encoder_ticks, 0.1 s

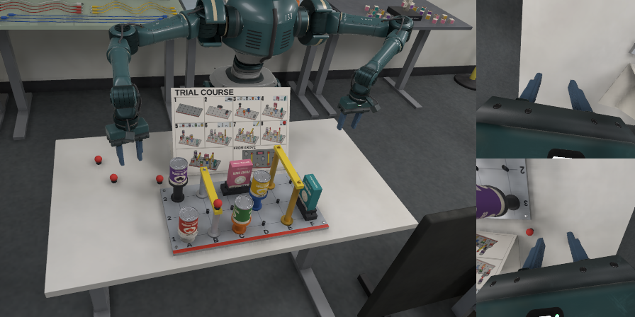R joints 78 74 -82 73 -91 81 -16, 467 -545 145, 8 2 -100, 25 -97 0, 44. L joints 107 57 -119 116 -88 73 57, 402 254 140, -1 0 -100, 1 -100 0, 52. Torso joints 420. Base. Camera 1367 -590 934, -70 31 -65, 30 95 12
2934,2891,1116,2877,1015,2969,1868,44,3262,2700,690,3367,1045,2876,2693,52,420,0,0,2048

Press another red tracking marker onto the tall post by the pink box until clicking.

2882,2921,1100,2854,1029,2931,1815,44,3262,2700,690,3367,1045,2876,2693,52,420,0,0,2048
